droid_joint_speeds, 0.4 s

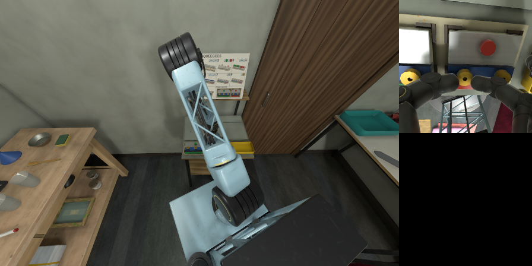R joints -7 46 -28 132 66 15 34, 480 -170 48, -4 -10 -99, -38 -92 11, 15, tips 0 -21 158, 30 96 175, 0 17 161, -30 95 176. Torso joints 612. Camera 8 171 937, 57 -27 -78, -43 -90 0

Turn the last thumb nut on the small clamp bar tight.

[-0.26, 0.15, -0.33, -0.06, 0.10, 0.36, 0.97, 1.00, 0.000, 0.000, 0.000, 0.000, 0.000, 0.000, 0.000, 0.003, 0.000, 0.000, 0.000, 0.000, 0.000]
